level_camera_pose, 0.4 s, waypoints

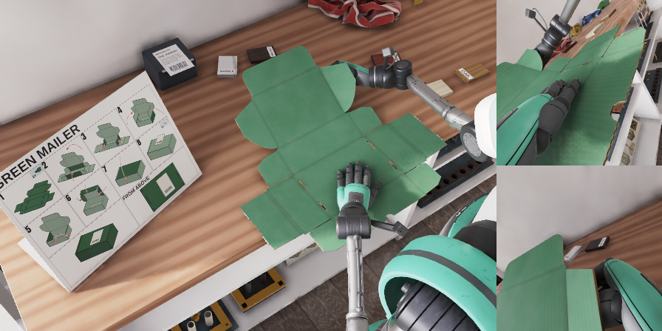R 193 1017 1087, -84 31 -44, -46 0 89, 6, tips 14 37 125, 21 57 125, 4 57 125, -12 58 122, -28 60 109. L 268 1123 755, 9 95 29, -18 31 -94, 34, tips 56 -104 74, 27 -146 92, 4 -158 95, -18 -149 92, -40 -124 83. Base. Camera 1924, -1 78 62, 100 1 0
R548754522416531456454500589006t500500500i500500500m500500500r500500500l500500500 L567781439509595529482531406034t500500500i500500500m500500500r500500500l500500500 B500500500

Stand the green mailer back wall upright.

R551748510435535432428500569006t501500499 L567784437509597522481524405017i500508509m502514516r501510512l500500498
